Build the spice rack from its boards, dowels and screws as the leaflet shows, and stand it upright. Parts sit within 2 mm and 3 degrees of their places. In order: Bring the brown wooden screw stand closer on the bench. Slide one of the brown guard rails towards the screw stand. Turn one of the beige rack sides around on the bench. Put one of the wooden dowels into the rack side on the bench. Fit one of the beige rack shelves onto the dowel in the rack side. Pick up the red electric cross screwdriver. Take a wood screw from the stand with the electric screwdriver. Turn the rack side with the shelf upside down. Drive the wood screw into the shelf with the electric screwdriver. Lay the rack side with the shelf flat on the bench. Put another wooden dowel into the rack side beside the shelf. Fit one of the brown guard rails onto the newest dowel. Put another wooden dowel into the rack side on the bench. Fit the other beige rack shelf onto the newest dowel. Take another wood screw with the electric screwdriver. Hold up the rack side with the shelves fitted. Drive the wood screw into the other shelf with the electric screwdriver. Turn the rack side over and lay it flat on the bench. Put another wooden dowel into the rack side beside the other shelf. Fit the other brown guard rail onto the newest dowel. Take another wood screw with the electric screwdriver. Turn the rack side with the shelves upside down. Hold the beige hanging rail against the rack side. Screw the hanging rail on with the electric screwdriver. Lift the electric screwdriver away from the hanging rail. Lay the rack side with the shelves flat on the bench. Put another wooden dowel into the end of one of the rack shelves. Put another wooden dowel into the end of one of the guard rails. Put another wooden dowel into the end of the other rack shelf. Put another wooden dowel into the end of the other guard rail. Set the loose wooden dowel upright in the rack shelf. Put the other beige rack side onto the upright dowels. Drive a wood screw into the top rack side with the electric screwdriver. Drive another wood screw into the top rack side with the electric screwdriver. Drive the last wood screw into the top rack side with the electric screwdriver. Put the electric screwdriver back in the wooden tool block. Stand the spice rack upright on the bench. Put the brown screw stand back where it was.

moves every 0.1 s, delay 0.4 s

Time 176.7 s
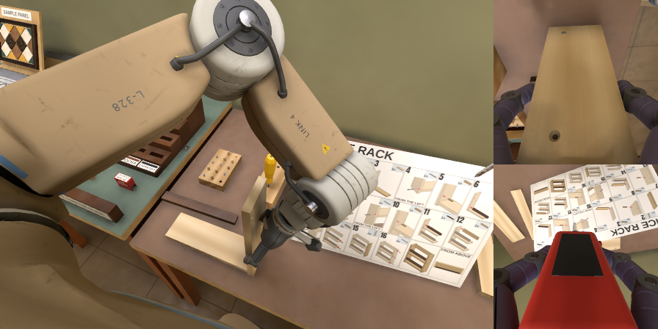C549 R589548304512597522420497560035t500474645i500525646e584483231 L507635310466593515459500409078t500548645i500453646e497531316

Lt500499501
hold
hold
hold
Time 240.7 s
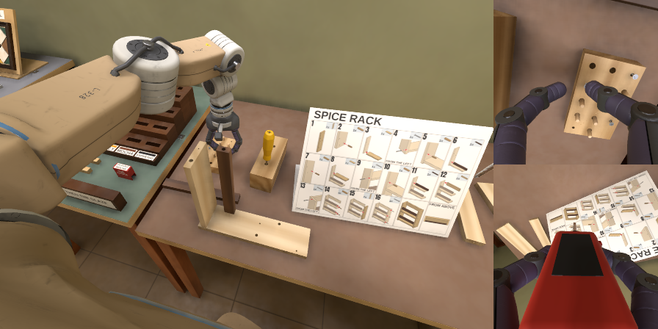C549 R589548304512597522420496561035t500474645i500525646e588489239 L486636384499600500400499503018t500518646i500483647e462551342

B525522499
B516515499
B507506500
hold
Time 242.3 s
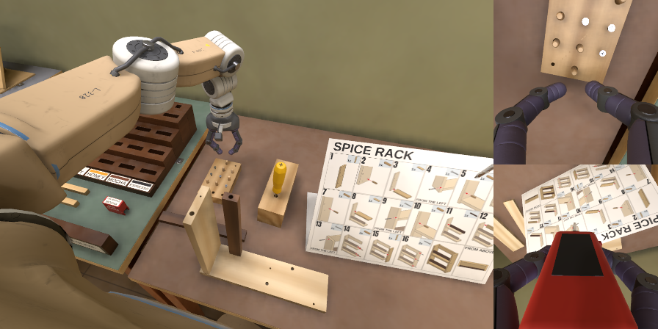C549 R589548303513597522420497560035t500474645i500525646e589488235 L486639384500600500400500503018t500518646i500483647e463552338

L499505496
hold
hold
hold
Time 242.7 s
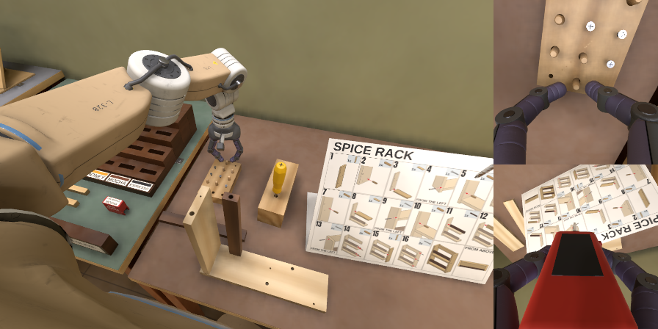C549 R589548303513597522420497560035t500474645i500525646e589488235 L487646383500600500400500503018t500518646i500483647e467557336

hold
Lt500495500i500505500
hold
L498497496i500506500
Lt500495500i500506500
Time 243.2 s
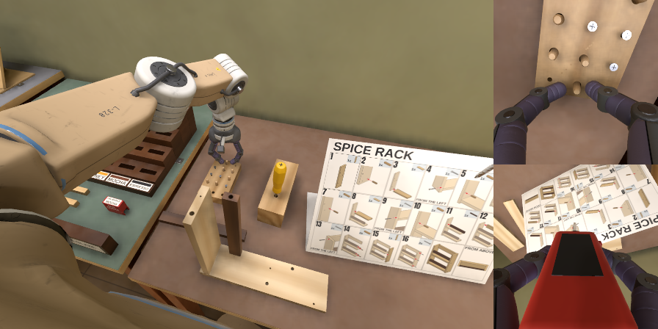C549 R589548303513597522420497560035t500474645i500525646e589488235 L487647383500600500400500503018t500518646i500483647e467558336

Lt500496500i500506500
L499498496t500495500i500506500
Lt500499499i500504498
Lt500496498i500508496
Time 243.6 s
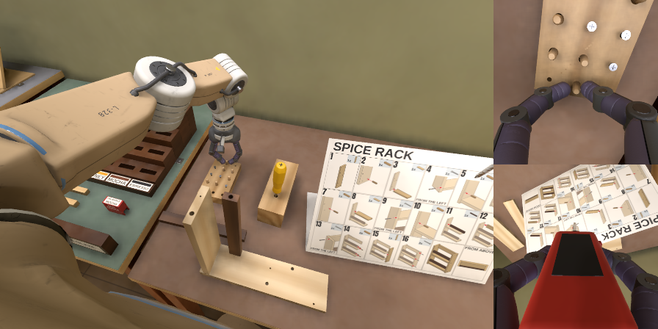C549 R589548303513597522420497560035t500474645i500525646e589488235 L486647383500600500400500503007t500512646i500489647e467557336

Lt500494496i500511494
Lt500493497i500509496
Lt500493497i500510496
Li500509496
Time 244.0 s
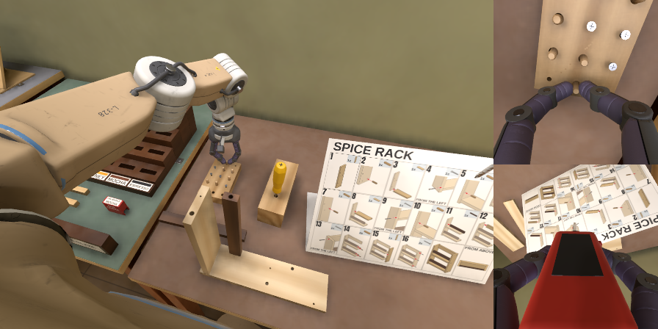C549 R589548303513597522420497560035t500474645i500525646e589488235 L486647383500600500400500503004t500511646i500491647e467557336

hold
hold
hold
hold
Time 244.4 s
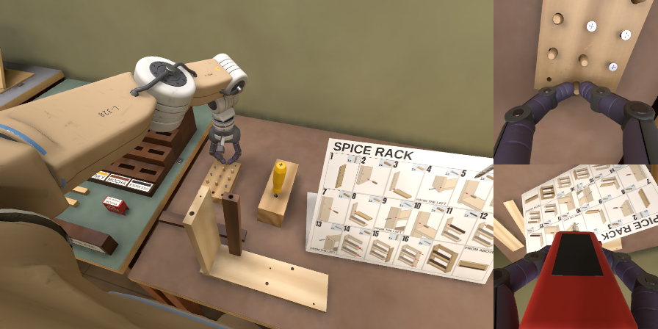C549 R589548303513597522420497560035t500474645i500525646e589488235 L486647383500600500400500503003t500511646i500491646e467557336

hold
hold
hold
hold
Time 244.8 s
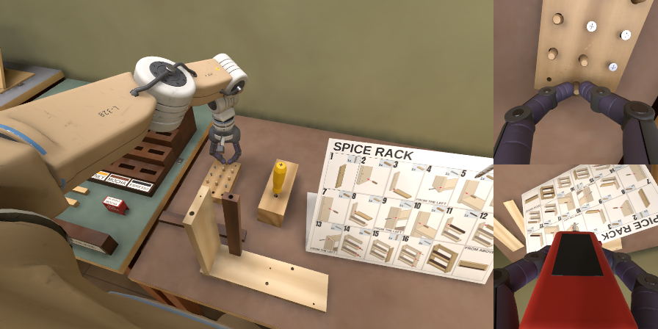C549 R589548303513597522420497560035t500474645i500525646e589488235 L486647383500600500400500503003t500511646i500491646e467557336

hold
hold
L499494496
L499490496
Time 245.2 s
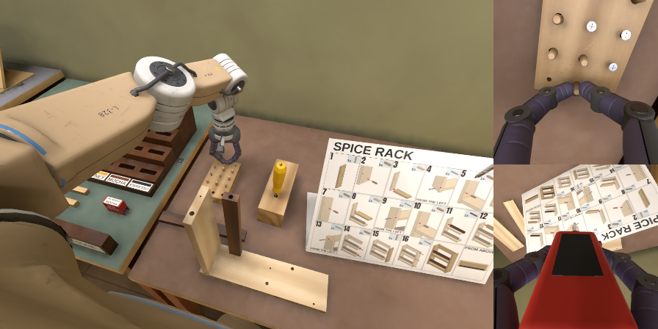C549 R589548303513597522420497560035t500474645i500525646e589488235 L486647383500600500400500503003t500511646i500491646e467557336

L499488496e491489505
L499486496e489488504
L498481496e491487503
L499476495e493486503
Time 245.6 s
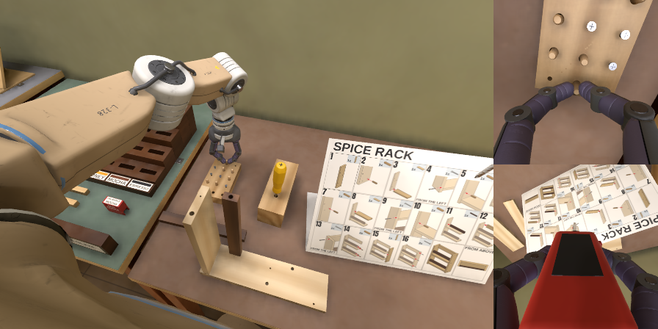C549 R589548303513597522420497560035t500474645i500525646e589488235 L486646383500600500400500503003t500511646i500491646e466556336

L503474490e489483503
L507473483e486481503
L511470473e484476502
Re500501503 L516467466e487470501
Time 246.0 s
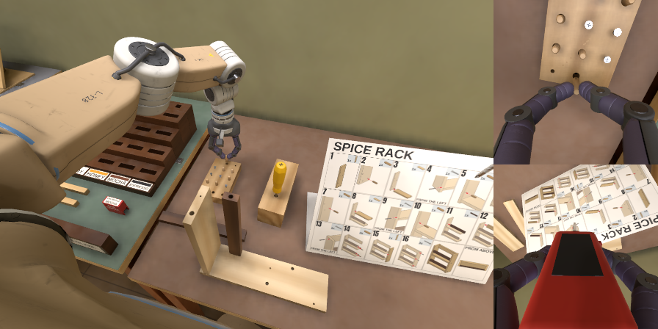C549 R589548303513597522420497561035t500474645i500525646e589488235 L486638383500600500400500503003t500511646i500491646e460550339

L519462459e494463498
L522459456499500499500e501457494
L522459454e506461492
L522458454e510462489
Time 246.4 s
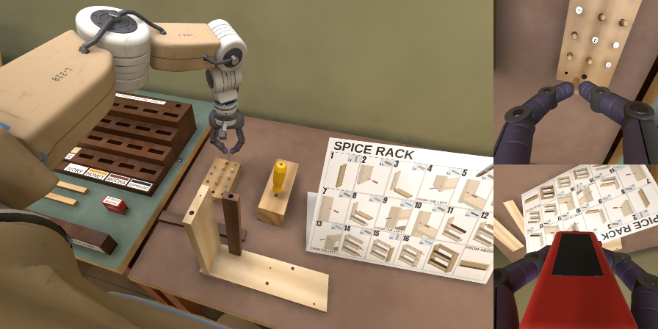C549 R589547303513597522420497560035t500474645i500525646e589488235 L491626374500600501400500503003t500511646i500491646e452538341

L523458455e514463486
L522462456e516468485
L524472451
L526487448e525486488
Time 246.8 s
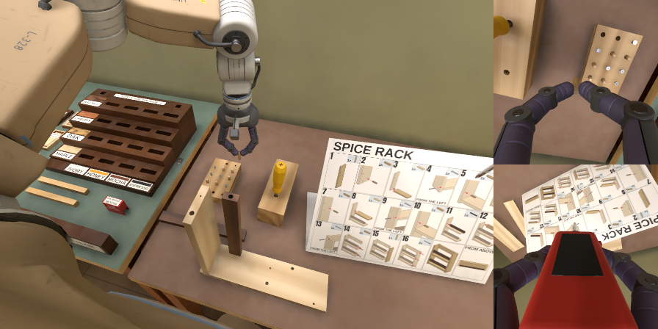C549 R589548303513597522420497561035t500474645i500525646e589488235 L500609356501600501400501503003t500511646i500491646e452521338

L525509449e530498491
L522527453e532513496
L521536455e535523498
R499498499 L520539455499500500500e537529497
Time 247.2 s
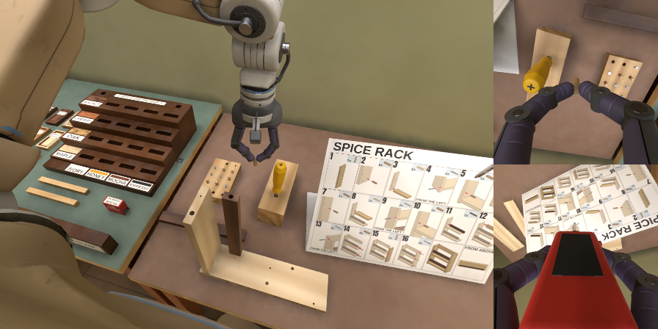C549 R589548303513597522420497561035t500474645i500525646e589488236 L510598336500600501400500503003t500511646i500491646e458510332

L520538455e537532494
L518539455e537533490
L512540457e533532488
L502541460
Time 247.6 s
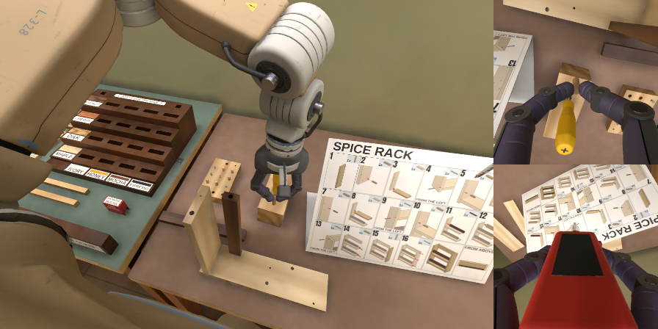C549 R589548303512597522420497561035t500474645i500525646e589489236 L519612317499600501400499503003t500511646i500491646e473518330

L486539468
L473536477
L472527486
L478518491
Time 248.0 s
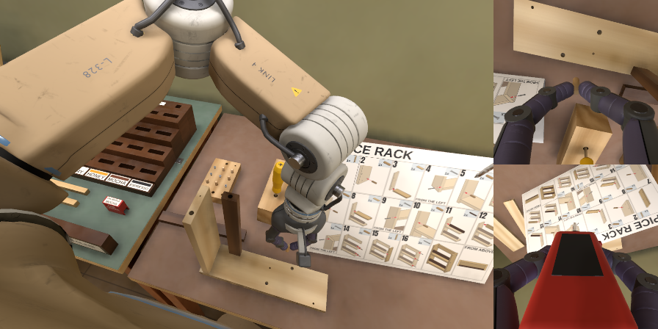C549 R589548303512597522420497561035t500474645i500525646e588488236 L524630299499600500400499503003t500511646i500491646e487532325

L488508495
hold
hold
hold
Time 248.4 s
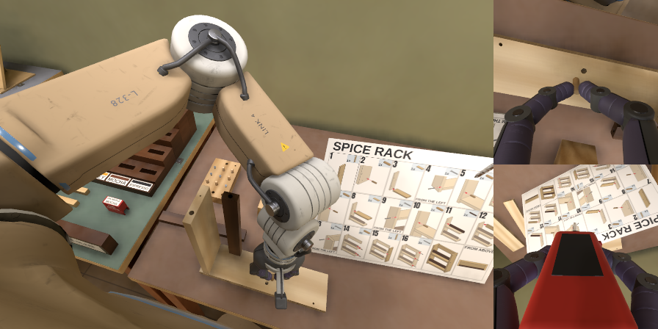C549 R589548304512597522420497560035t500474645i500525646e589488236 L514643292500600500400500503003t500511646i500491646e488542326

hold
hold
L499499500
L498499501
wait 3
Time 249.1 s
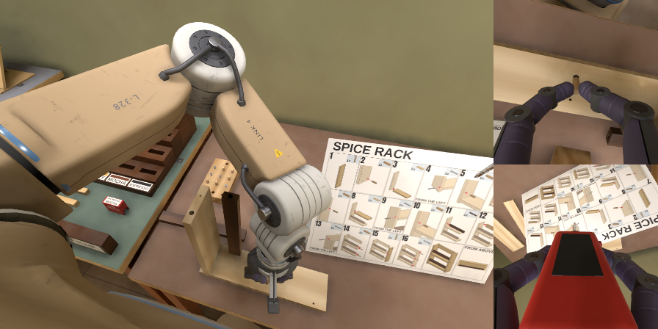C549 R589548304512597522420497561035t500474645i500525646e589488236 L513643292500600500400500503003t500511646i500491646e487543326

L500499499503500500500
L500499498506500500500
L500498497507500501500
L500498498506500501500
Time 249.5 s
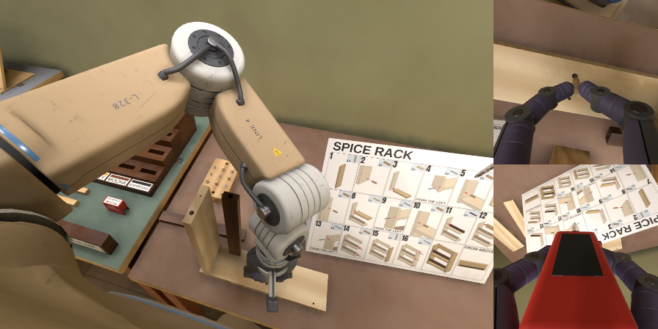C549 R589548304512597522420497560035t500474645i500525646e589488236 L513643292500600500400500503003t500511646i500491646e487543327

L500499499504500500500
hold
hold
hold
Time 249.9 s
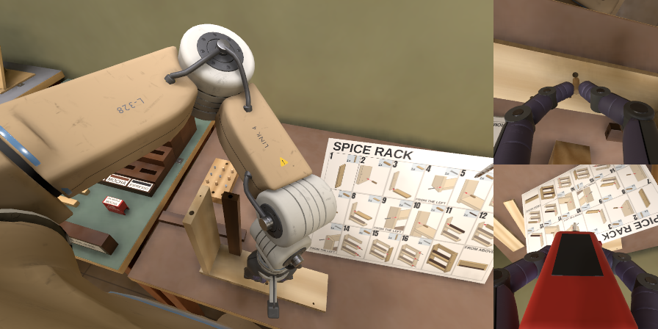C549 R589548304512597522420497561035t500474645i500525646e589488236 L513643292499600508400499503003t500511646i500491646e492543322

hold
hold
L499499498
hold
L498499499
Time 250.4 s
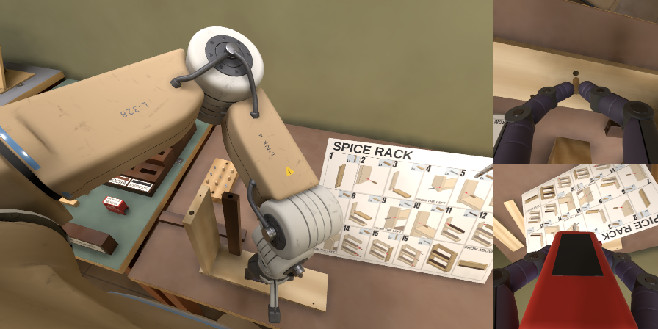C549 R589548304512597522420497560035t500474645i500525646e589488236 L514644292499599510400499503003t500511646i500491646e493543322

hold
hold
hold
L500500500497500501500
L500502501494500501500
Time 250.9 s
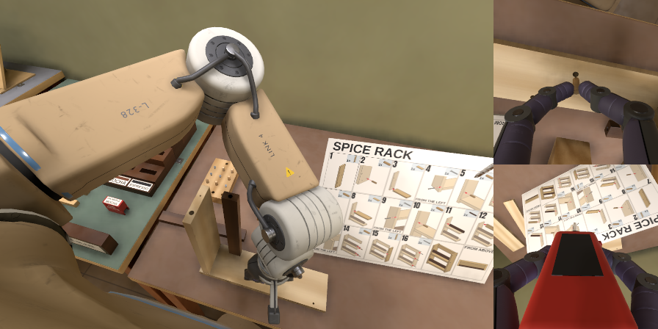C549 R589548304512597522420497561035t500474645i500525646e589488236 L513644292499599510400499503003t500511646i500491646e493543322

L500504501495500500500
L499504501498500500500
L499504500e500501500
L499504499
L499503499
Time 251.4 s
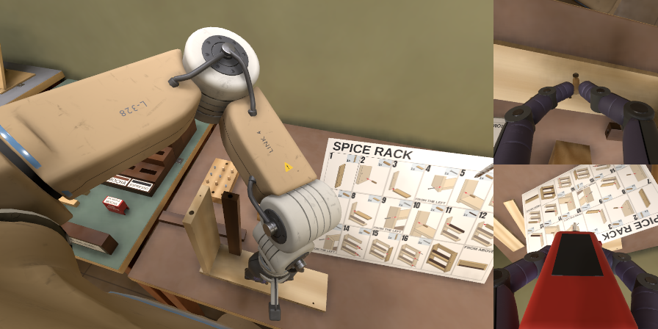C549 R589548304512597522420497560035t500474645i500525646e589489236 L513645292498600505400498503003t500511646i500491646e490544324

L499503499
hold
hold
hold
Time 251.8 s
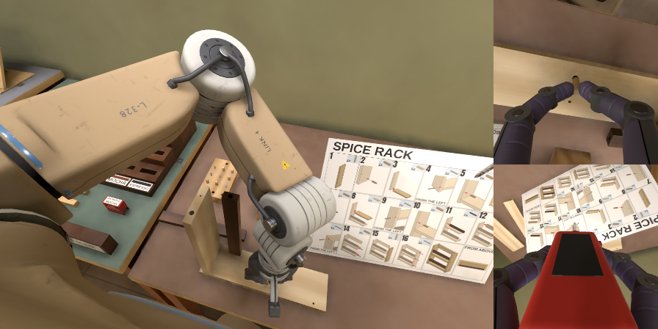C549 R589548304512597522420497561035t500474645i500525646e589488236 L513647292498600504400498503003t500511646i500491646e490545324

Lt500496499i500505498
Lt500499500i500501500
Lt500502500i500498500
Lt500504500i500496500
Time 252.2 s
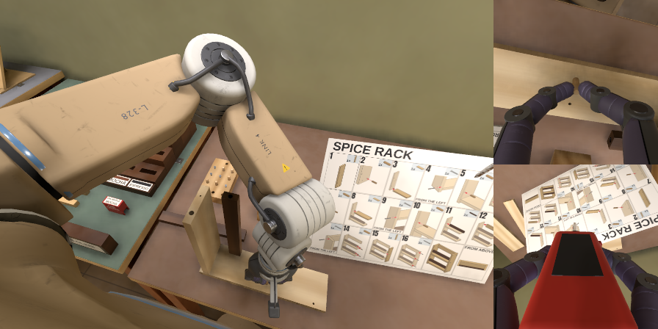C549 R589548304512597522420497560035t500474645i500525646e589488236 L513648292498600504400498503003t500511646i500491647e490545324

Lt500505500
Lt500503500i500497500
Li500497500
hold
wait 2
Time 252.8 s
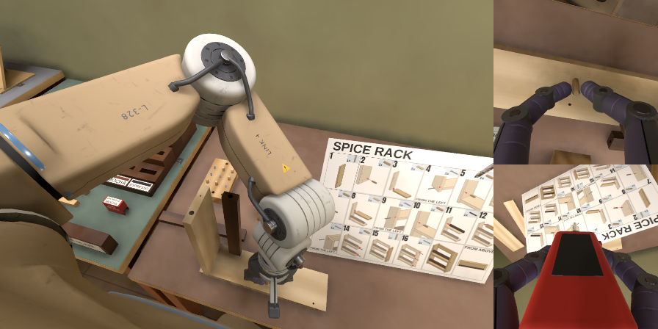C549 R589548304512597522420497561035t500474645i500525646e589488236 L513648292498600504400498503011t500515646i500487647e490545324

L499497500t500501500
L499494500499500499500
L499491499497499499500
L499490500497499499500
L499492500498500499500
L499495500
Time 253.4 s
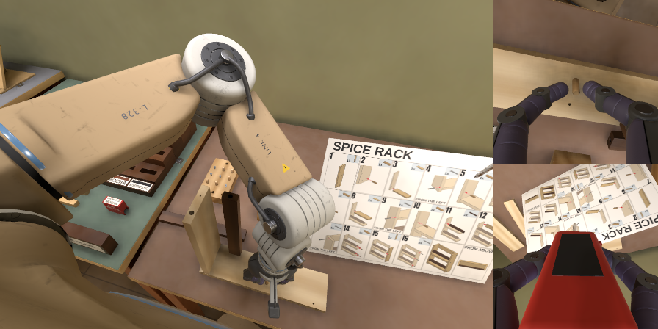C549 R589548304512597522420497561035t500474645i500525646e589488236 L513647292498600504400498503014t500516646i500485647e490545324

hold
L499499499
hold
Lt500495500i500505500
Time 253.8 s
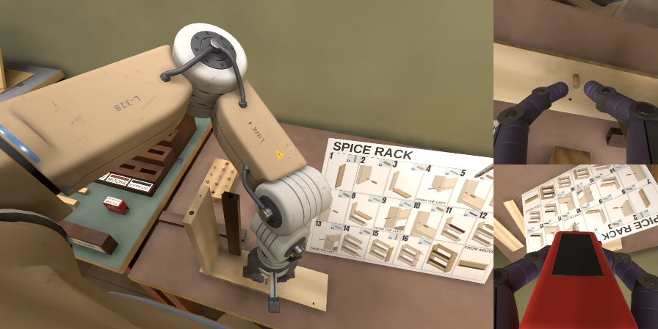C549 R589548304512597522420497560035t500474645i500525646e589488236 L514644292500600500400500503015t500516646i500485647e487543326

hold
Li500505500
Lt500495500i500506500
Lt500496500i500505500
Lt500496500i500506500
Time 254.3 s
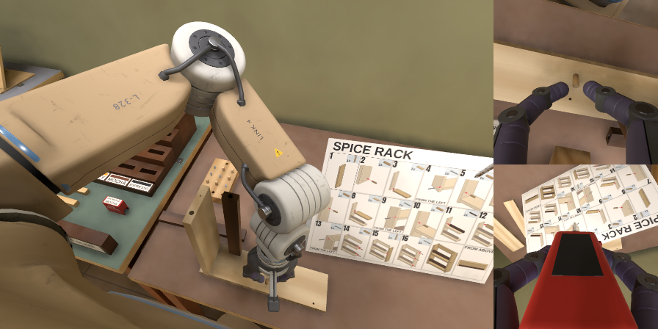C549 R589548304512597522420497561035t500474645i500525646e589488236 L513644292500600500400500503009t500513646i500488647e487543326

Lt500495500
Lt500492496i500513493
L499500499t500478488i500532480
L499503499t500481489i500529482
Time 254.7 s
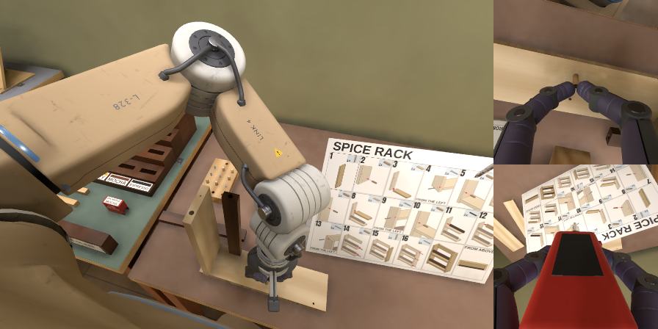C549 R589548304512597522420497560035t500474645i500525646e589488236 L513644292500600500400500503000t500508646i500493647e487543326

L499505499t500488494i500519490
L499506500t500496498i500509496
L499507500t500499499i500504498
L499508500t500496498i500508497
L498507500
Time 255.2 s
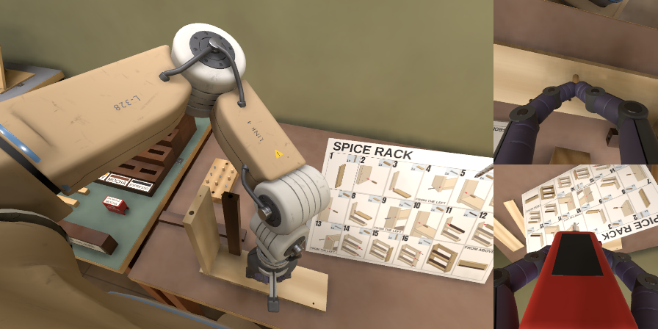C549 R589548304512597522420497561035t500474645i500525646e589488236 L513645292499600500400499503000t500506645i500495646e487544326

hold
L498504501
Lt500497500
hold
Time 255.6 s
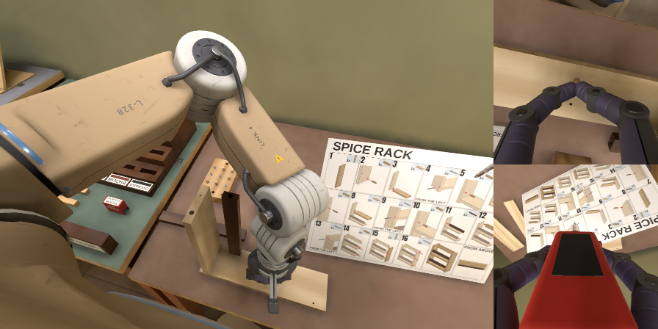C549 R589548304512597522420497561035t500474645i500525646e589489236 L514647292500600500400500503000t500506645i500496646e487546326

hold
Lt500496499i500510496
hold
L498499502t500498499i500506497
L498489502t500499500i500501500
L499480501t500505500i500495500
L499475500t500517501i500484500
L499481499t500529501i500473499
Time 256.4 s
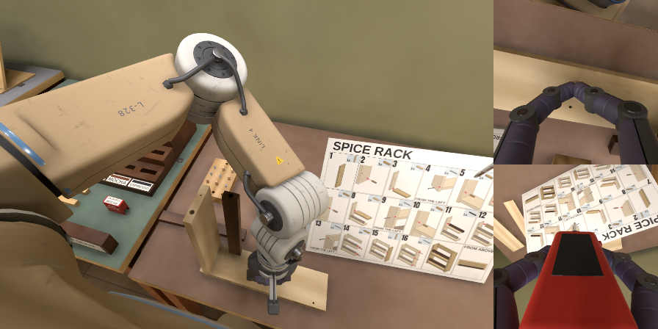C549 R589548304512597522420497561035t500474645i500525646e589489237 L514647292499600500400500503000t500504644i500495646e487546327

L499490499t500538501i500464500
Lt500540500i500460500
Li500469500
hold
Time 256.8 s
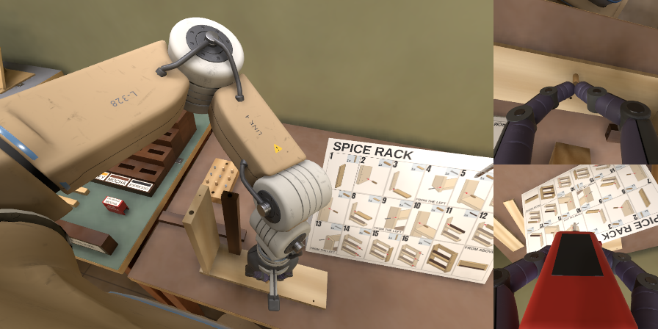C549 R589548303512597522420497561035t500474645i500525646e589488236 L513640292500600500400500503010t500514645i500487647e486540327

Li500492499 B501499499
B503494493
B506485483
B509476473
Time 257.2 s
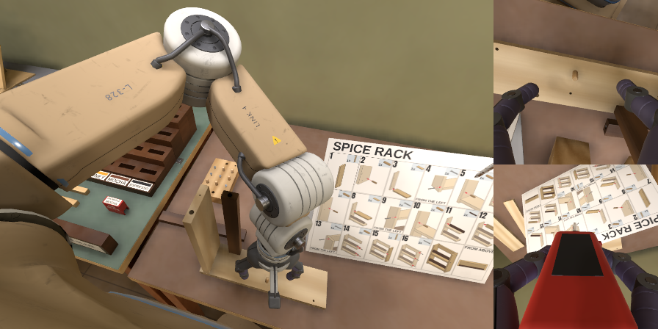C549 R589548304512597522420497561035t500474645i500525646e589488236 L513639292500600500400500503095t500557646i500446647e486539327

B512467463
B514459455
B517451447
B519446440
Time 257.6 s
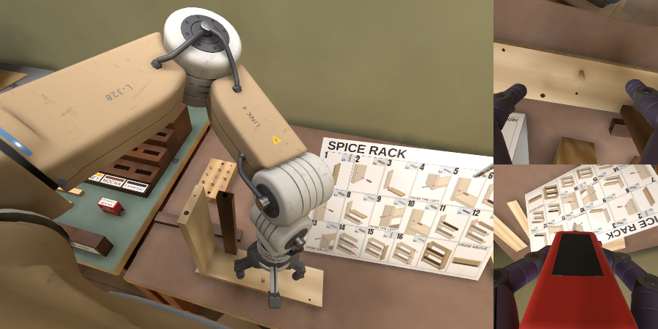C549 R589548304513597522420497560035t500474645i500525646e592489234 L514639292500600500400500503101t500559646i500441647e491539326

B520441434
B521438432
B522435429
B522434427
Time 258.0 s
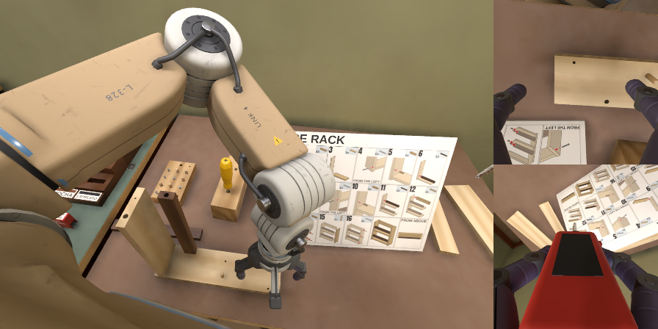C549 R589548303513597522420497561035t500474645i500525646e593488232 L514639292500600500400500503102t500559646i500441647e493539326

B521433426
B521436429
B521437431
B519442437
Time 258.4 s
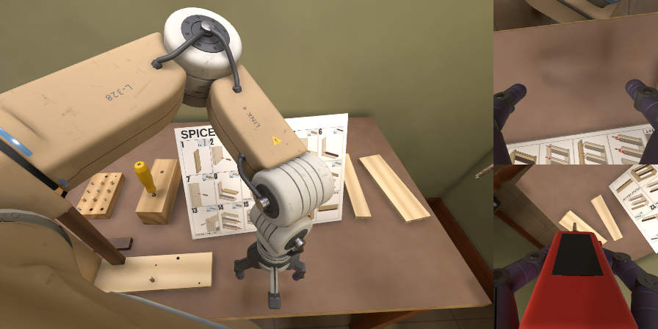C549 R589548303513597522420497561035t500474645i500525646e593488232 L513639292500600500400500503102t500559646i500441647e493539326

B518448443
B516454449
B514461457
B511470466
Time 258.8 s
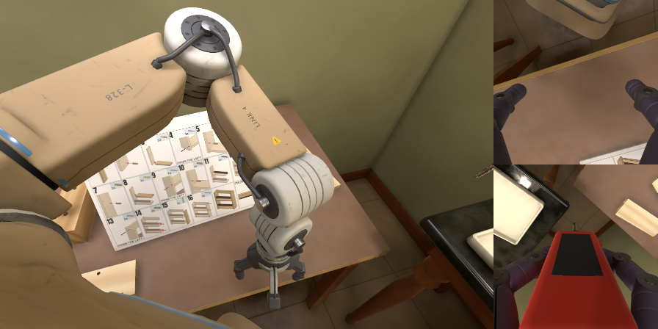C549 R589548303512597522420496560035t500474645i500525646e591488233 L513639292499600500400499503102t500559646i500441647e491539326

B508478476
B504488487
hold
hold
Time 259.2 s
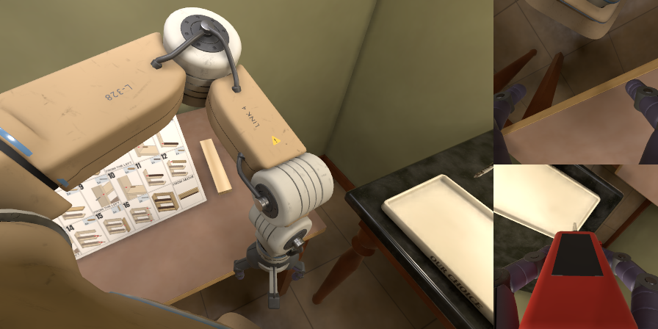C549 R588548303512597522420496560035t500474645i500525646e589488235 L513639292499600500400499503102t500559646i500441647e488539327

hold
hold
hold
hold
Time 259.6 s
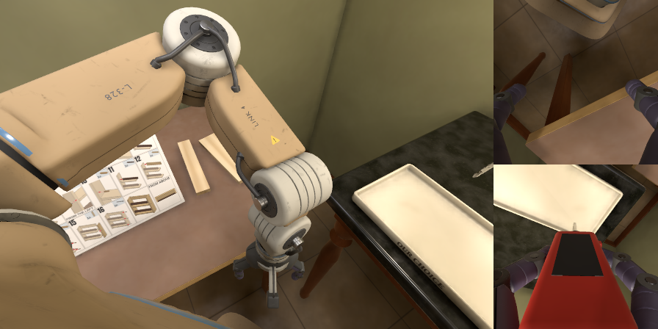C549 R588548304512597522420496560035t500474645i500525646e587488236 L513639292499600500400499503102t500559646i500441647e485539327

hold
hold
L497499511501497500500
L496499524503494501500
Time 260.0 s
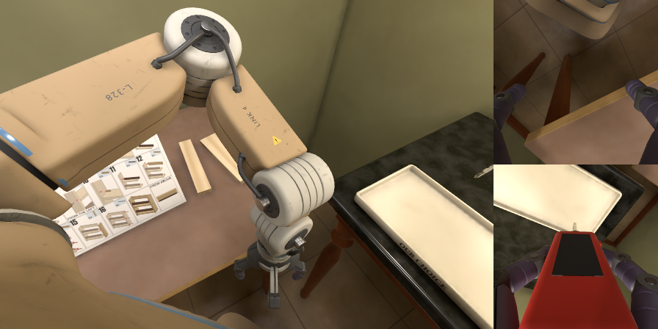C549 R589548304512597522420497561035t500474645i500525646e589488236 L513639292499600500400499503102t500559646i500441647e486539327

R499498499 L495499538505491502500
L493499549506489502500
L492500556507487502500
L491500558507486502500
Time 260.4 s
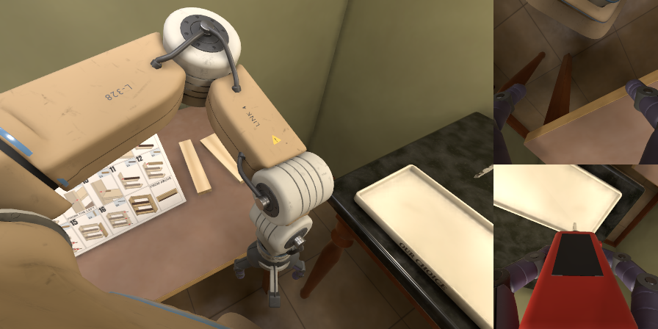C549 R589548304512597522420497560035t500474645i500525646e589488236 L513639296499600501400499500102t500559646i500441647e484539329

L492499559507486502500e486497507
L492499559508486502500e490497505
L493499559508486502500e496499502
L492499560508486502500
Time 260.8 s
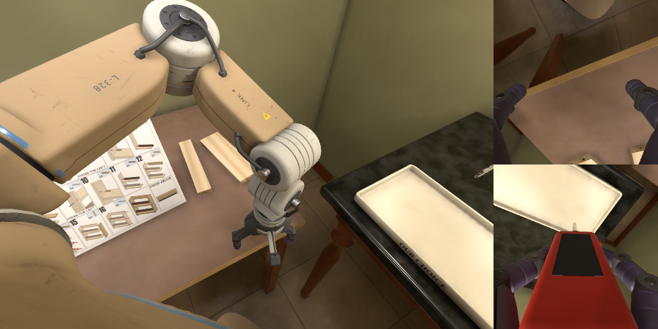C549 R589548304512597522420497560035t500474645i500525646e589488236 L510639317495599509402497483102t500559646i500441647e476538333

L492499559508487502500
L492500558508487502500
L494499554508487502500
L494499548507488502500
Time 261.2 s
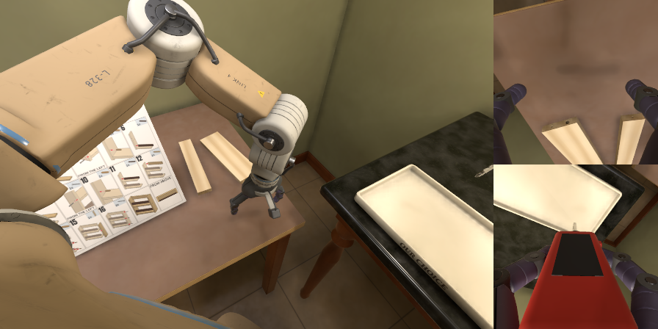C549 R589548303513597522420497561035t500474645i500525646e589488236 L507639343489598517407496462102t500559646i500441647e473537335

L496498537506492501500
L497499526505494501500e513520491
L498499511
L499499502
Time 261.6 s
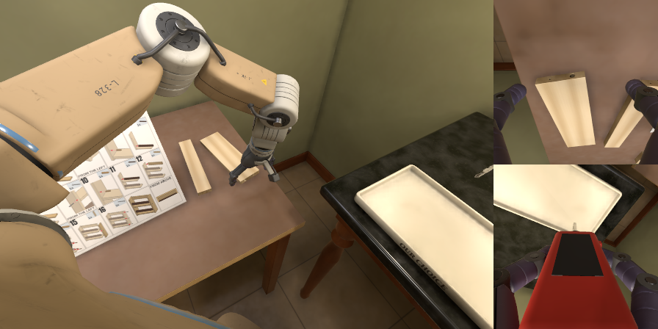C549 R589548303513597522420497561035t500474645i500525646e589488235 L504639368482595524417498445102t500559646i500441647e477542333

hold
hold
hold
hold
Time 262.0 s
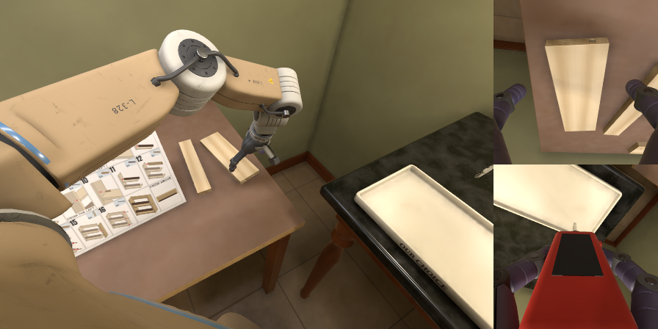C549 R589548303513597522420497560035t500474645i500525646e589488235 L503640378479594527421500438102t500559646i500441647e480547331

hold
L499498497
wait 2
L499498498
hold
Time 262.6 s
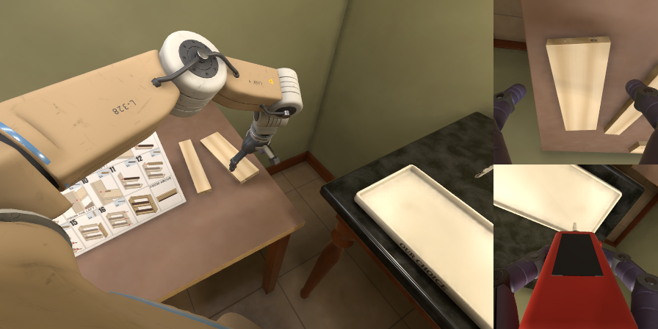C549 R589548303512597522420497561035t500474645i500525646e589488235 L503640378479594527421500439102t500559646i500441647e480547331

L499502498
L498510497
L498518495
L498522495500500499500
L499521496
L498517497e505523493
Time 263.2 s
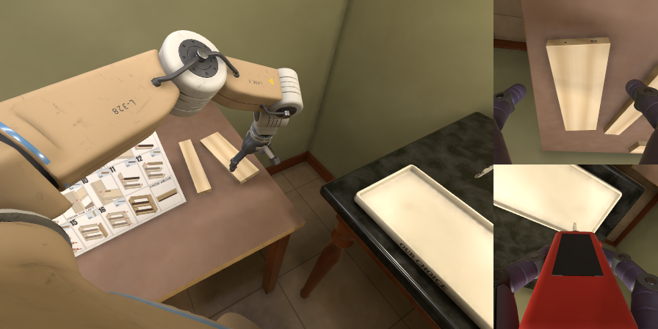C549 R589548303512597522420497561035t500474645i500525646e589488235 L504641377479594527421500438102t500559646i500441647e480549331

L499513498
L498511498
L499507498
hold
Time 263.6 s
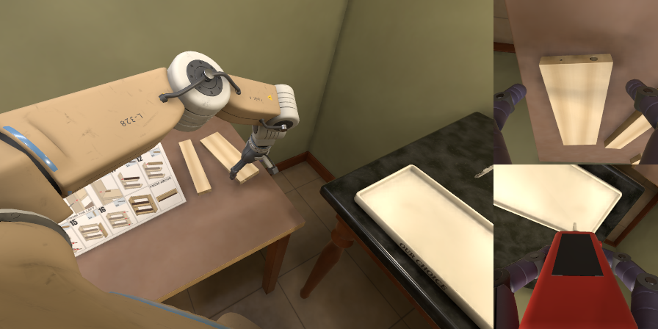C549 R589548303512597522420497560035t500474645i500525646e589488235 L503650376479594527421500438102t500559646i500441647e481556329

hold
hold
L498498498
Lt500494500i500505500
